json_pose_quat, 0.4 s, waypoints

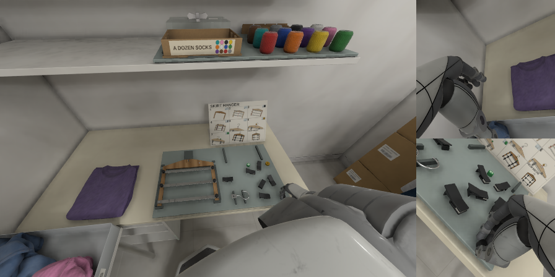R 174 -527 792, 0 0 -100, 99 -14 0, 9, tips 16 37 134, 25 61 136, 7 63 135, -11 44 66. L 495 449 1172, 0 0 -100, -100 0 0, 104, tips 9 10 133, 25 -112 135, 6 -113 135, -11 -113 131. Base. Head -29 46. Camera 122 -38 1535, 61 -33 -72, -48 -88 0
{"right": {"position": [0.174, -0.527, 0.792], "rotation": [0.001, 0.754, 0.657, 0.001], "gripper": 0.009, "thumb": [0.016, 0.037, 0.134], "index": [0.025, 0.061, 0.136], "middle": [0.007, 0.063, 0.135], "ring": [-0.011, 0.044, 0.066]}, "left": {"position": [0.495, 0.449, 1.172], "rotation": [0.001, 0.707, -0.707, 0.000], "gripper": 0.104, "thumb": [0.009, 0.010, 0.133], "index": [0.025, -0.112, 0.135], "middle": [0.006, -0.113, 0.135], "ring": [-0.011, -0.113, 0.131]}, "base": [0.000, 0.000, 0.000], "head": [-0.499, 0.798]}

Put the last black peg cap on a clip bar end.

{"right": {"position": [0.186, -0.503, 0.828], "gripper": 0.000, "thumb": [0.018, 0.051, 0.129], "index": [0.024, 0.054, 0.133], "middle": [0.006, 0.056, 0.132], "ring": [-0.011, 0.045, 0.061]}}
